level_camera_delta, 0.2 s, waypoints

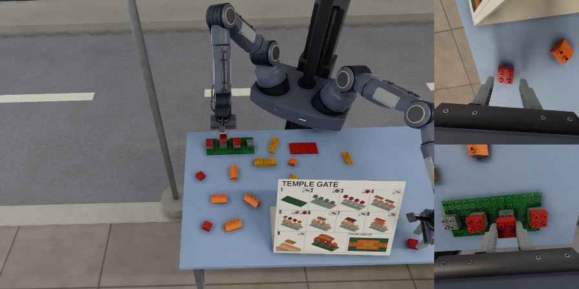R 3 1112 971, 0 100 0, -100 0 -3, 30. L 703 1136 485, 0 100 -1, 24 1 97, 45. Base. Camera 1185, -2 77 64, 100 2 0

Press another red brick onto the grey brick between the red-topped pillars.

R499500500500500500470 L500500500 B500500500
